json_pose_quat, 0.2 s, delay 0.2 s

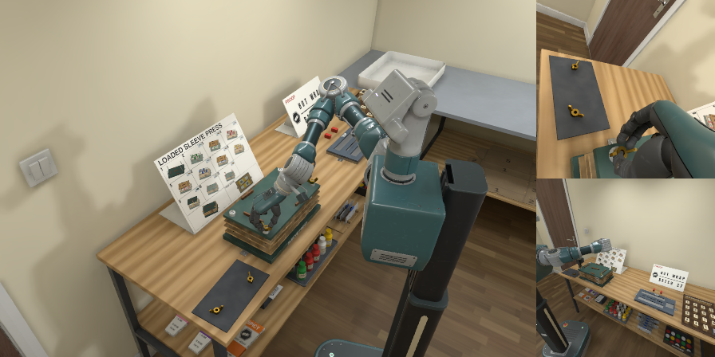R 397 -88 147, 0 0 -100, 87 49 0, 12, tips 16 34 122, 22 60 123, 6 61 122, -9 40 64, -21 39 58. Base. Camera 157 810 1062, 20 -76 -61, -97 -25 0
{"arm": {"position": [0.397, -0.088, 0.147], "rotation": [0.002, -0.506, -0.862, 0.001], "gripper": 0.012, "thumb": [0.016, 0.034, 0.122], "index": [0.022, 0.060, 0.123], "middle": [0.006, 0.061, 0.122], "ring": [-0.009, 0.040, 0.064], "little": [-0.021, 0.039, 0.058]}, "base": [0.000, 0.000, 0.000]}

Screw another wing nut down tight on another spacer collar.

{"arm": {"position": [0.397, -0.090, 0.148], "rotation": [0.000, -0.620, -0.785, 0.002], "gripper": 0.000, "thumb": [0.017, 0.047, 0.118], "index": [0.022, 0.054, 0.122], "middle": [0.006, 0.055, 0.121], "ring": [-0.009, 0.040, 0.063], "little": [-0.021, 0.039, 0.056]}}
